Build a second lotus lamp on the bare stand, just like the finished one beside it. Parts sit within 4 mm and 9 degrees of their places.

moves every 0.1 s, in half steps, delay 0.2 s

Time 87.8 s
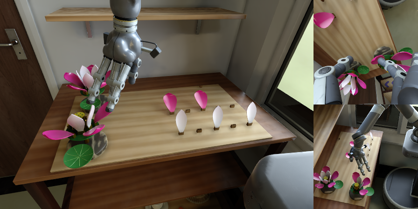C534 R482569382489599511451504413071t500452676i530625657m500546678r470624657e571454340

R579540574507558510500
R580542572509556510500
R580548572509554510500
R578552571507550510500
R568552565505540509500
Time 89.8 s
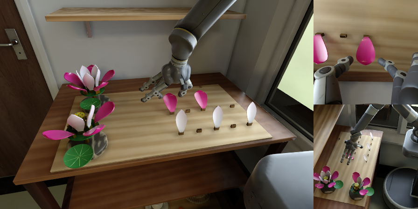C534 R519602418492595529402498480071t500452676i530625657m500546678r470624657e572464351

R500502500
hold
hold
Rt500505500m500495500
hold
Rt500505500m500495500
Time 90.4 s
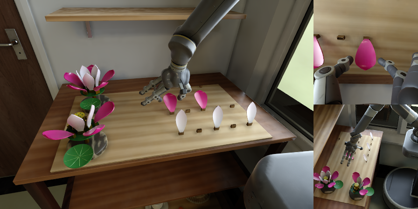C534 R520604418492595529402498480068t500453676i530625657m500544678r470624657e572464351

Rt500505500m500495500
Rt500501500m500498500
Rt500504499i500496504m500494499r500496504
Ri500493506r500493506
Rt500504499i500493506r500493506
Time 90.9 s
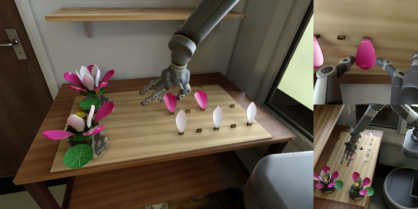C534 R520604418492595529402498480060t500457676i530624657m500540678r470624657e572464351

R500492500i500494505m500495500r500494505
R500478500i500494505r500494505
R495458498t500503500r500494504
R484440491t500504500i500497502m500495499r500497502
R464430482i500500499
